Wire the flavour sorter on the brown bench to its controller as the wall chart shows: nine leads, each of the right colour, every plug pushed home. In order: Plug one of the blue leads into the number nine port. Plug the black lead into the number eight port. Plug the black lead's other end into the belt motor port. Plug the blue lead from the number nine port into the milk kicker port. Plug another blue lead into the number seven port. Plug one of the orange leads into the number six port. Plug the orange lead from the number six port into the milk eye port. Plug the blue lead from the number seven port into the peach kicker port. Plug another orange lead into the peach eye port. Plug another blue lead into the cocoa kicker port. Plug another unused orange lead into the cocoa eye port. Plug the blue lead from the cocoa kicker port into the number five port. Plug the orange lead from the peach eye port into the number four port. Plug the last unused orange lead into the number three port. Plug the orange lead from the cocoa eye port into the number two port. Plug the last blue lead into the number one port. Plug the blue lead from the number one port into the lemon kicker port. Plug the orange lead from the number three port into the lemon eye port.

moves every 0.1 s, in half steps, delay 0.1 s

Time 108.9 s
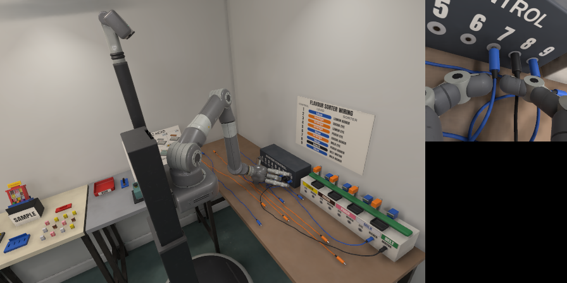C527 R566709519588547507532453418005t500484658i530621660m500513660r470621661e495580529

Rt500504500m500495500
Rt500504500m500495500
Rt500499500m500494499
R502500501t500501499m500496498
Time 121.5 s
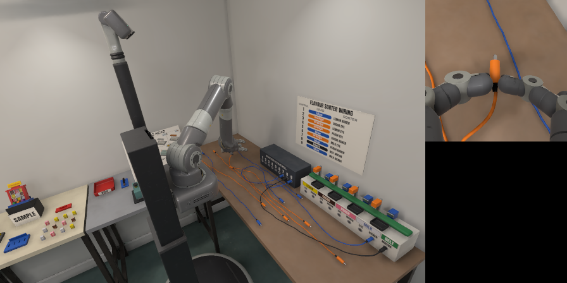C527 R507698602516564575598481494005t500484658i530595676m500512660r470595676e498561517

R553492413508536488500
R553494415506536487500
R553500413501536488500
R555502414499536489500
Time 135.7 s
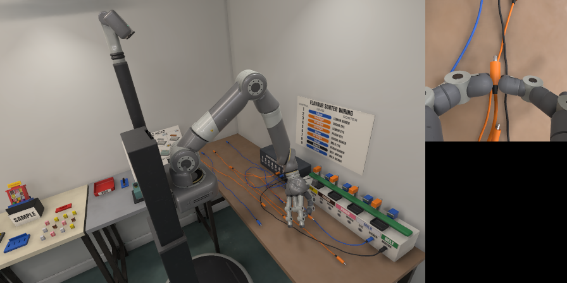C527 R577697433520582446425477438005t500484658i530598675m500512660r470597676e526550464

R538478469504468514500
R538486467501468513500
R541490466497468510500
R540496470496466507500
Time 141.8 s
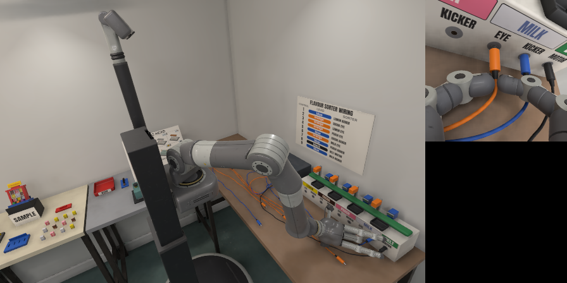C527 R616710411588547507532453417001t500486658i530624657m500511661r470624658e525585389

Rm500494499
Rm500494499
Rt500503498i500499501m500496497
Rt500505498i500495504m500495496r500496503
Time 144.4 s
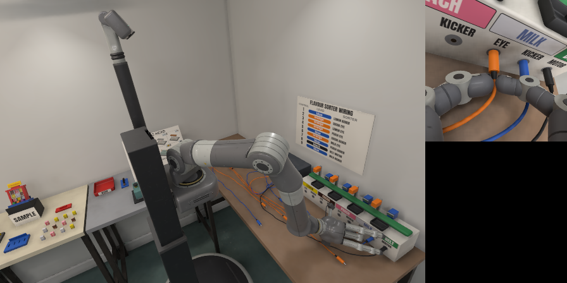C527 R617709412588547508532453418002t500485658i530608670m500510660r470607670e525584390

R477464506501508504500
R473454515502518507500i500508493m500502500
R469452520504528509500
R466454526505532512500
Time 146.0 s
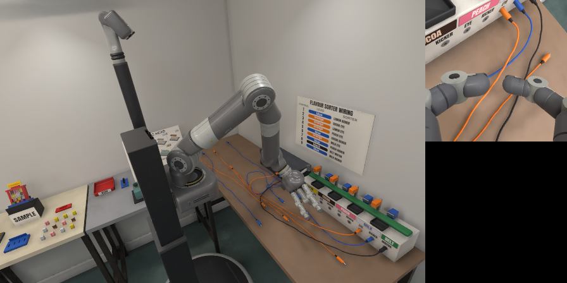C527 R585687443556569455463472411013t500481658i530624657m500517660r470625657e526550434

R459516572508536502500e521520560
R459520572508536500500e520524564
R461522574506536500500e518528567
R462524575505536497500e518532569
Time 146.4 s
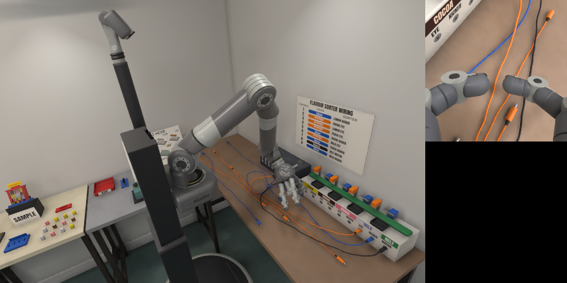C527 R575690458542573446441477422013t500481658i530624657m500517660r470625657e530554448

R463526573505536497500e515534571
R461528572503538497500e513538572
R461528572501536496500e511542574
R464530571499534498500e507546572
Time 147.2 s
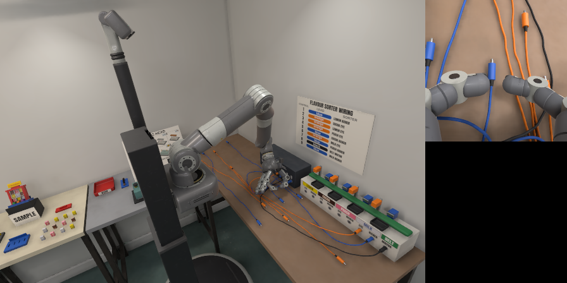C527 R559703488513572432408483464013t500481658i530624657m500517660r470625657e535572479

R496506507500504500500
hold
hold
R504514485500500500500
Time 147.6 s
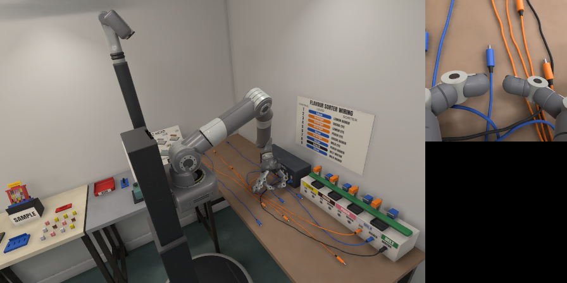C527 R557705491510572431406483470013t500481658i530624657m500517660r470625657e535575483

R509530469500502500500
R511536461
R512534466500502500500e516522480
R506528477e514524485
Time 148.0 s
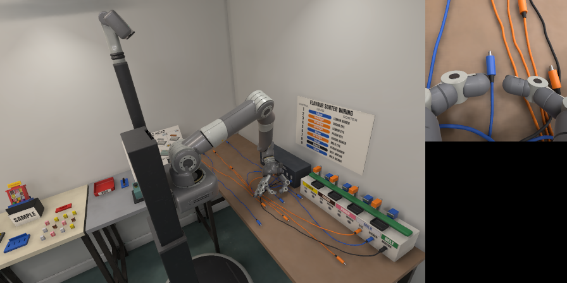C527 R559710486509572431406483471013t500481658i530624657m500517660r470625657e537578481

R503524490t500504500m500496500
R503516497t500505500m500495500
R500510500m500495500
R500504500t500504500m500495500
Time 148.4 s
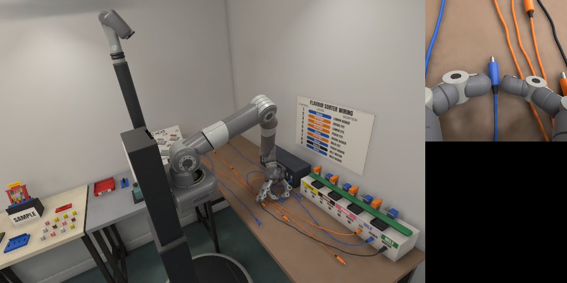C527 R560716482508571430406483471008t500483658i530624657m500515660r470625657e539583480

Rt500499500m500499499
Rt500501499i500496503m500494497r500497502
Rt500504497i500493506m500491494r500493506
Ri500492506m500490494r500493506
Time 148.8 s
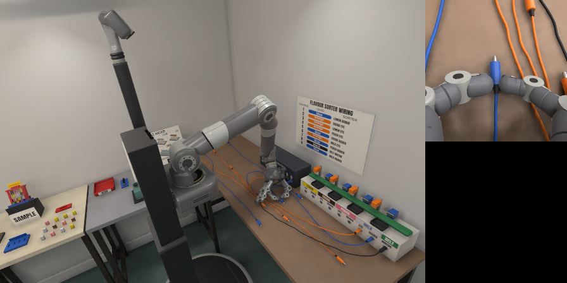C527 R560716482509572431406483471006t500484658i530623658m500513660r470624658e539583480

Rt500506497i500492506m500489495r500492506
Ri500492506r500492506
Ri500492505r500492506
R500502500i500492505m500489494r500492505
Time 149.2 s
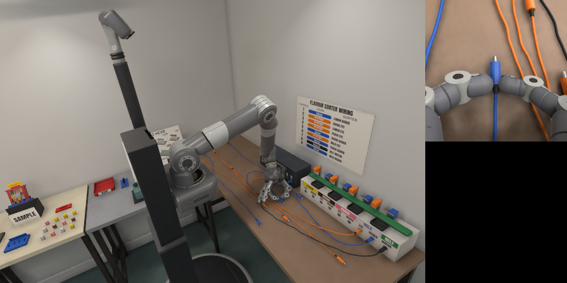C527 R560716482509572431406483471005t500484658i530614665m500513660r470615665e539583480

R500500500t500507496i500492505r500492505
R500492500i500492504r500492505
R503480497i500492504r500492505
R508470488498494499500i500493504r500492505
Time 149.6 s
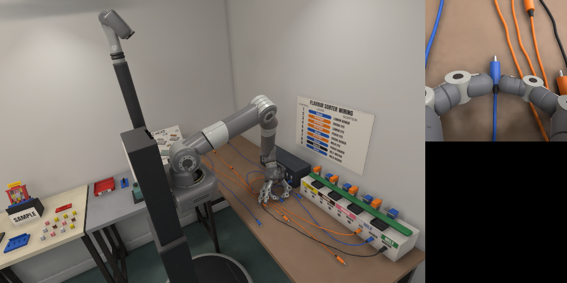C527 R560715483508572431406483471005t500484658i530604671m500513660r470610668e539582479

R513464477498488499500t500505498m500492496r500492505
R520462466496478501500t500503498i500496503m500494497r500493504
R526464459493470502500i500499501r500497501e495466472
R527468456491466502500t500504498e497470468
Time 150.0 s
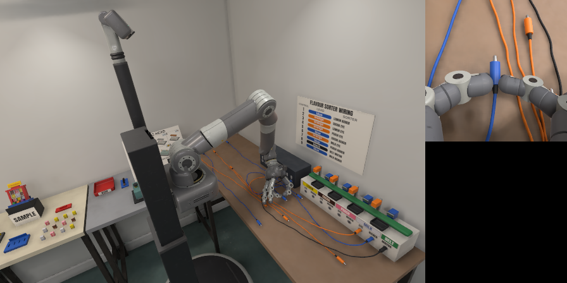C527 R563708478515571431409482462005t500484658i530597675m500513660r470600674e537575476

R528472454491466502500m500493496r500499500
R529474454493466502500t500505497i500499500m500492496r500497501
R529476454493466502500t500506496m500491495
R531480450491466502500t500507496i500498500m500490495r500497501e497476458
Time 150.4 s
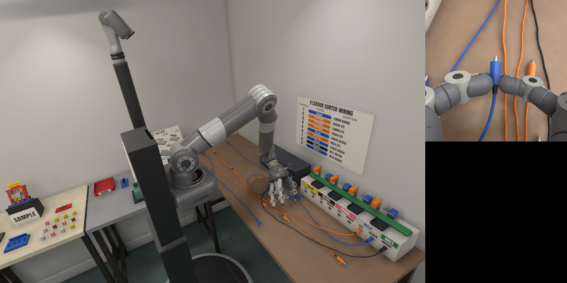C527 R569701468531567433422478441005t500484658i530597676m500512660r470598675e536568469

R531484448491466502500m500489494
R531486448493466502500r500499501
R531488448493466502500
R533492449493466502500e499486446
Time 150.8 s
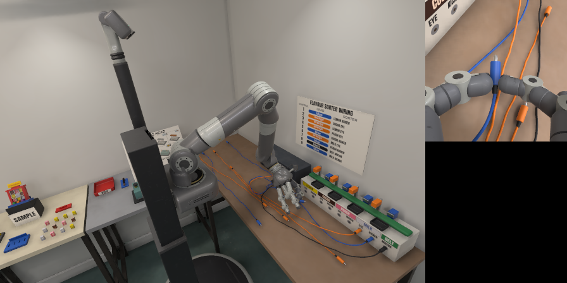C527 R577698457547564439441472425005t500484658i530594676m500512660r470595676e535563459

R535496448493466502500e500494440
R535498448493466502500e496492439
R534498447493466502500e494494438
R535502450493466502500
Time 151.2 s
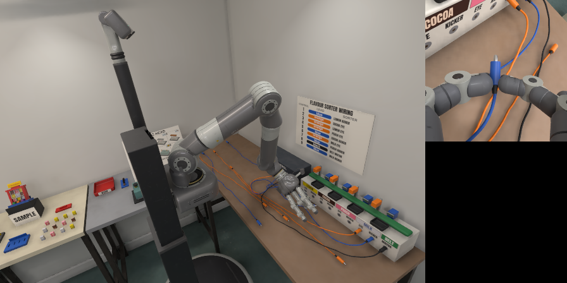C527 R585696446560562450463466414005t500484658i530595676m500512660r470595676e535561447

R535506448493466502500
R537510450494466500500
R537514450496464501500
R536518452495464503500
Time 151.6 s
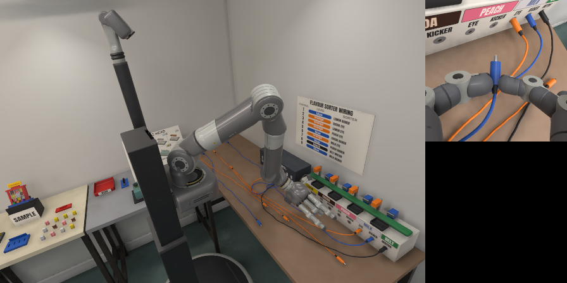C527 R593697435570561463486460409005t500484658i530595676m500512660r470595676e534561434

R538520453493466502500
R539524457493466502500e494522438
R537528463495466503500
R535530472495470503500
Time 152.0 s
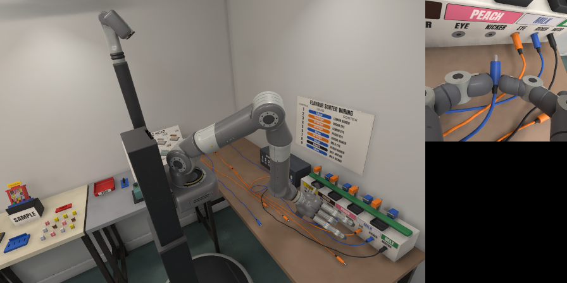C527 R601702426577561479511455411005t500484658i530595676m500512660r470595676e533564422

R530526483496476501500
R516516494498486499500
hold
Ri500500501m500491495r500499500
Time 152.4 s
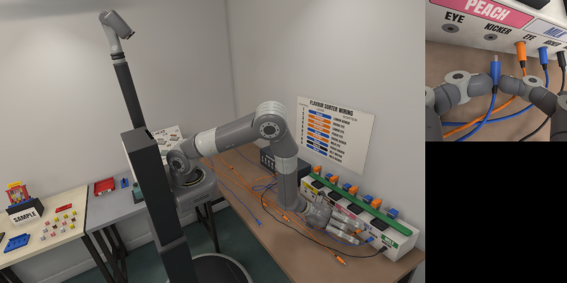C527 R607708422579561491527453416005t500484658i530595676m500512660r470595676e533569415

Rt500504497i500499501m500494497
R504500501499502502500t500504498i500501500m500495498r500502499
R510498507498504508500i500503499r500504498
R519498514496506513500i500504498r500504498
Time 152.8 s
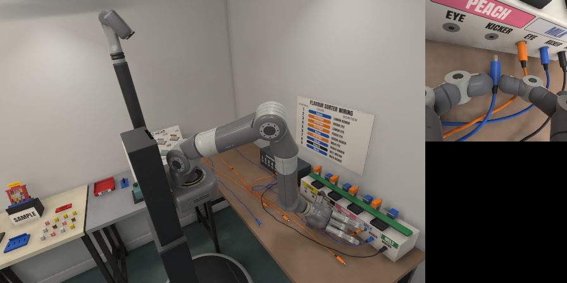C527 R607708422578562491527453416005t500484658i530595676m500512660r470594676e533569415

R522498517496508515500
R520498516496508515500t500505497i500500499m500493496r500500501
R515496513497506510500i500498501m500492496r500498501
R509498507t500506496m500491495
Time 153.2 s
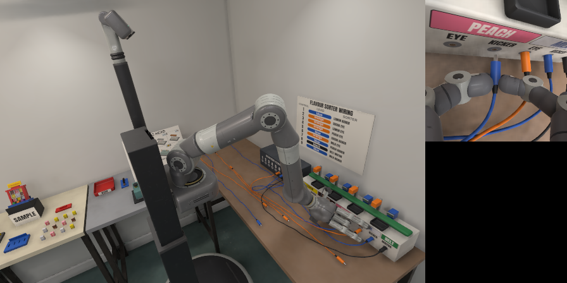C527 R612708425571569485528453416005t500484658i530598675m500513661r470598675e535565426

R507498504t500505497i500498501m500492496
R507500504t500503498m500495497
Ri500501499r500502499
Rt500504498i500502499m500494497r500501499
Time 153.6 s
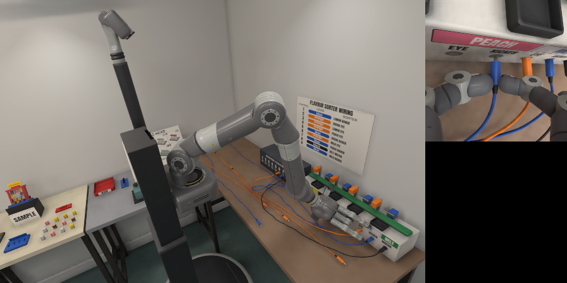C527 R613707426570570484528453416005t500484658i530595676m500513661r470596676e535565429

Rt500505497i500501500m500493496
Ri500499501m500491496r500499501
R502500499499498498500t500506496m500490494
R501500496503492488500t500507496i500498501m500489494r500498501
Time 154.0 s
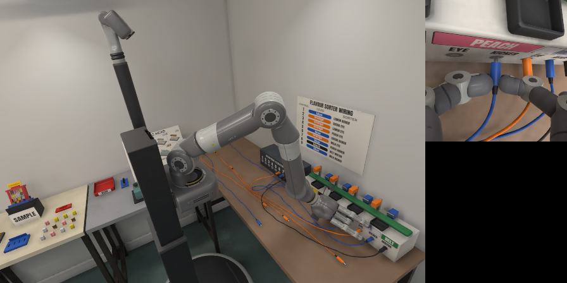C527 R613707426570570484528453416005t500484658i530597675m500513661r470597675e535565429

R501500496508486477500
R501502496509484474500
R501500496510484472500
R501500498510482472500
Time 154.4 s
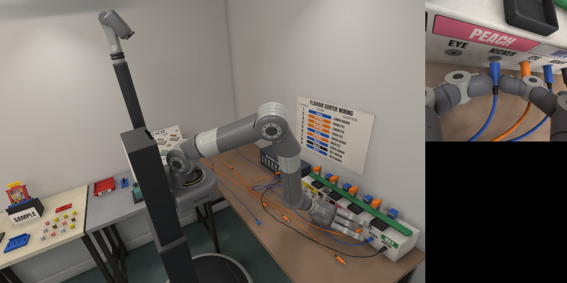C527 R614707425581559494528453416005t500484658i530595676m500513661r470594676e534571417

R499500496510482472500
R501502496510484472500
R501502496509484474500
R502498499505490483500
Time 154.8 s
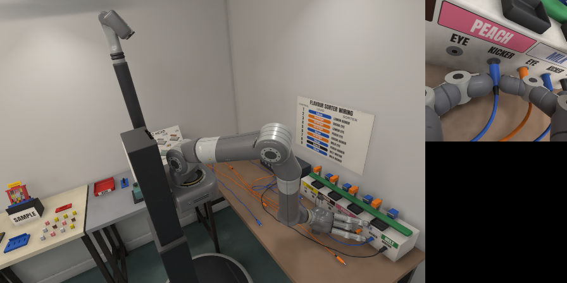C527 R614707425591541508529453417005t500484658i530595676m500513661r470594676e532582402

R504498501
R505498504
R507498504
R507498504
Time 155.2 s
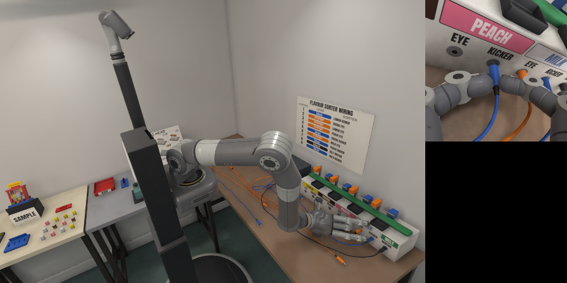C527 R614707425592537511529453417005t500484658i530595676m500513661r470594676e531587397

hold
hold
R504498501t500505498m500492496
R502498501t500501499m500497499
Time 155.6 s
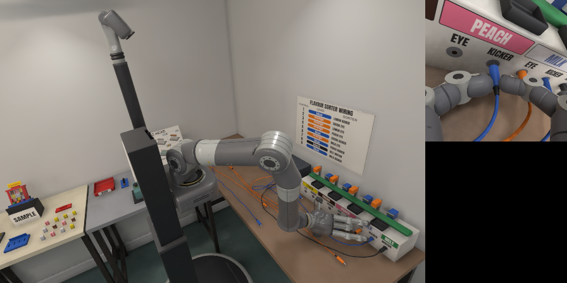C527 R614707425592537511529453417005t500484658i530595676m500513661r470594676e531587397

Rt500499500m500501500
R500500500t500497500m500503500
R493504494498502506500t500496500m500504500
R489508489496502513500t500497500i500504498m500504500r500504498
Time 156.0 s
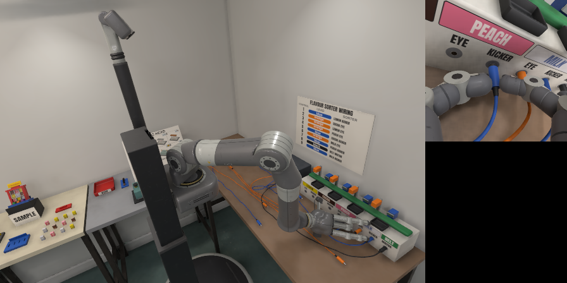C527 R614707425592537511529453417008t500483658i530595676m500514661r470594676e531587397

R487508488496504515500t500499500i500515492r500515492
R487510488494504513500i500517491r500520489
R492506492495502509500i500516490m500500499r500519488
R497502497i500514489r500515489
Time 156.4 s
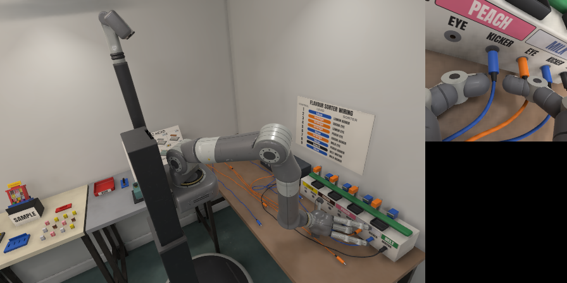C527 R611709422589546508532453418013t500481658i530610668m500517661r470611668e531582400

Ri500512491r500510492
Rt500504500i500509493m500496500r500507494
Rt500505500i500505496m500495500r500504497
hold
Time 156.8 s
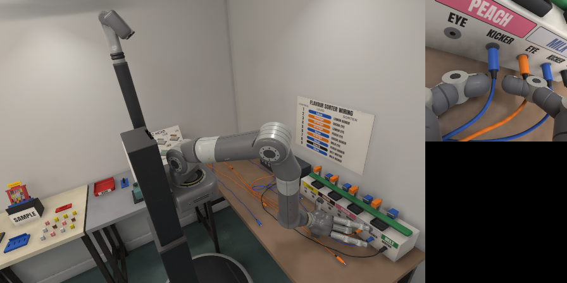C527 R611709422588547507532453418009t500482658i530624657m500515660r470623658e531581401

Rt500504500m500495500
Rt500504500m500495500
Rt500504500m500495500
Rt500501500m500495500
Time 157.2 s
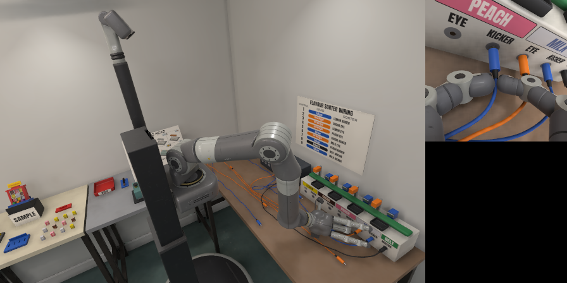C527 R611709422588547507532453418001t500486658i530623659m500511661r470625657e531581401

R502500501t500501499m500498499
Rt500503498i500500499m500494497r500499501
Rt500506497i500496503m500492495r500495505
Rt500507496i500493506m500490494r500491507
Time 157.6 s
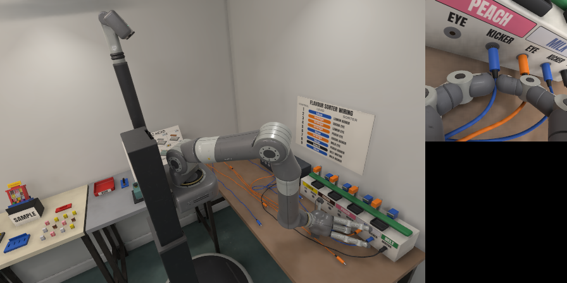C527 R611710422588547507532453418000t500486659i530621660m500510661r470624657e531581401

Ri500493505r500492507
R501498502i500495504r500492506
R503498505i500495503r500492506
R504496507i500494504r500492505
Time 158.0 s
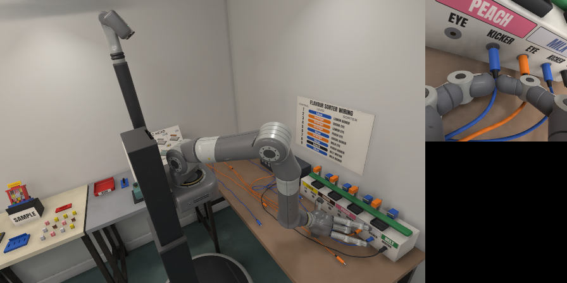C527 R611709422588547507532453418000t500487658i530612667m500510661r470614666e531581401

R507496510r500492505
R516498511i500494504r500493504
R520498512r500492504
R521498512
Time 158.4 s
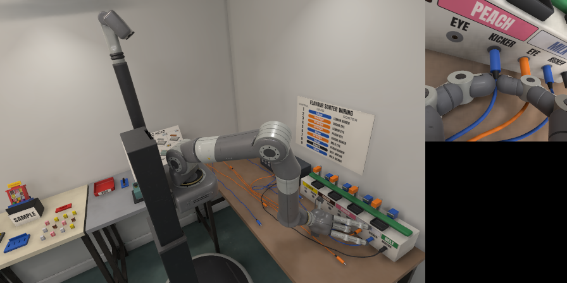C527 R612709423588547507532453418000t500487658i530605672m500510660r470605672e532581402

R518498509i500499500r500494503
Ri500501499r500494503
Ri500500499
Ri500497501
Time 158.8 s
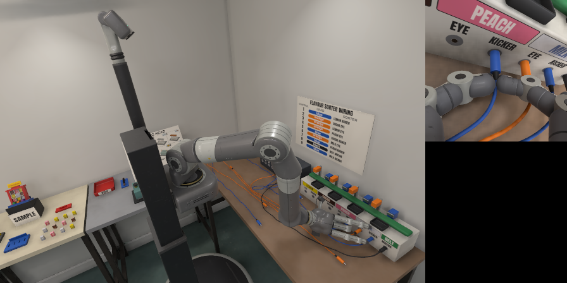C527 R612709424588547507532453418000t500487658i530603673m500510660r470597675e532581402

R512498508
R507498504t500503498i500504498m500494497r500507496
R500498500t500498500i500515490m500501499r500517491
R494498498t500495500i500522484m500506500r500522486
R490494499t500494500i500516489m500507500r500520486
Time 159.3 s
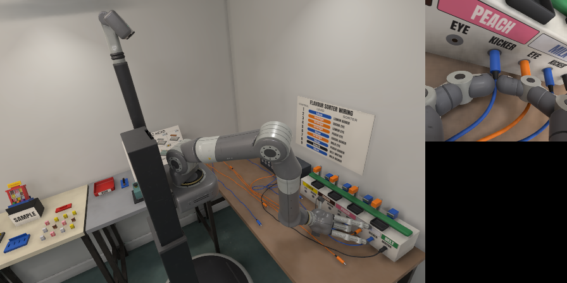C527 R612709424588547507532453418002t500486657i530610668m500511660r470607670e532581402

R484482498502504501500i500510493m500506501r500514489
R482472499504510501500t500498500i500504496
R481472501506520500500m500501500
R482476499506530500500i500502498
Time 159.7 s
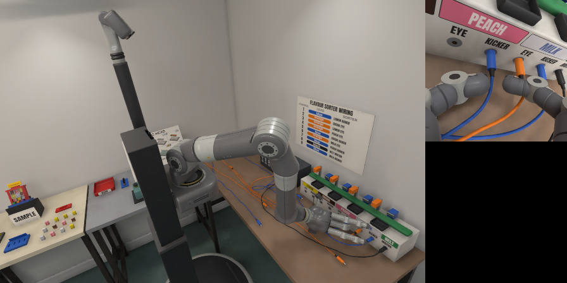C527 R609704423588547503527455415013t500481657i530622659m500517660r470624658e530577401

R482478497508536500500i500503497
R483478493508536500500i500503497
R482482491508536500500i500505496
R480484490508538500500
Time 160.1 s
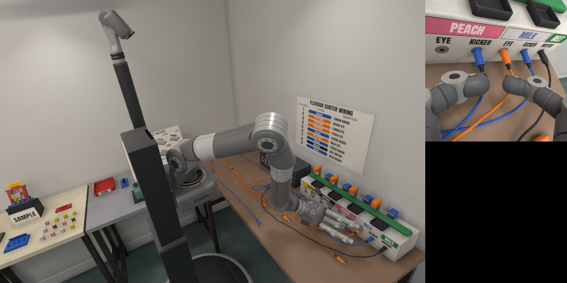C527 R605700421586548484504460408013t500481658i530620661m500517660r470624657e530574403

R480486488508538500500i500505496
R481490486508536500500i500504497
R482492483508536500500i500502498
R483494481508538500500
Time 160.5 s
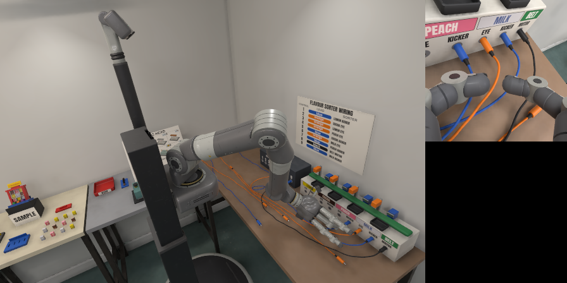C527 R600697418579550464479467408013t500481658i530625657m500517660r470624657e530572406

R484496483508538500500
R485498481508538500500
R485500481508536500500
R485504479508536500500
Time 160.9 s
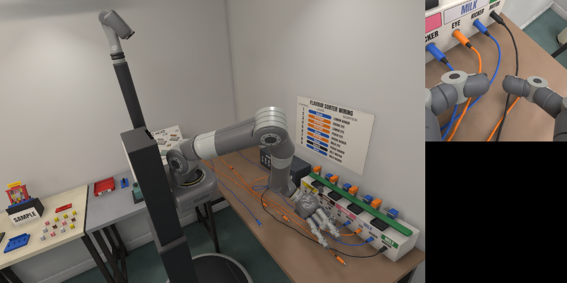C527 R596696414566553447454473415013t500481658i530623659m500517660r470624657e531572409

R485506479508538500500
R487508480508538500500
R487510480508536500500e507508506
R487510480510536503500e506510502
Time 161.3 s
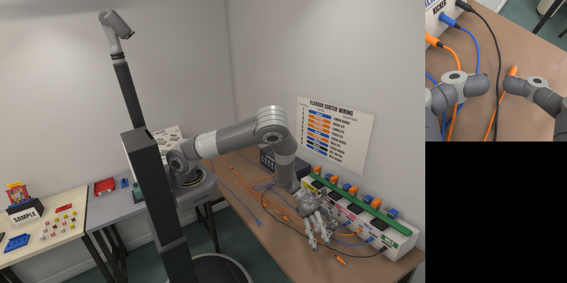C527 R592698409550557435432479430013t500481658i530623659m500517660r470624657e533572412

R489512480510538503500e507512504
R490514483508536500500e507512504
R491516481508536500500e508516502
R491516479508536500500e507516498
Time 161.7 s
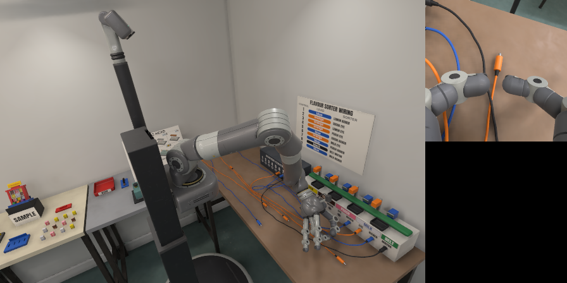C527 R589701404530562428416482449013t500481658i530623659m500517660r470624657e534574413

R495518480510536501500e507522496
R497518482508534500500e505520495
R499510489506520502500
hold
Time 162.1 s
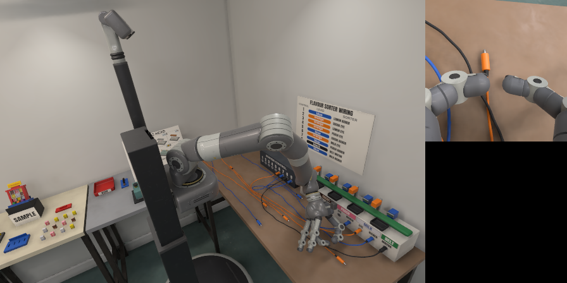C527 R588705400511567426405485472013t500481658i530623659m500517660r470624657e536579412

R498500499500500500500
hold
hold
R508512486508496502500
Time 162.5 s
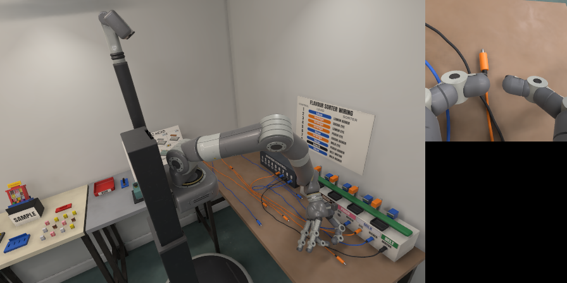C527 R588705400510567427405485472013t500481658i530623659m500517660r470624657e536579412

R516526473517492505500
R520532466522490504500
R519530468522490504500
R512528480518494503500e479520450
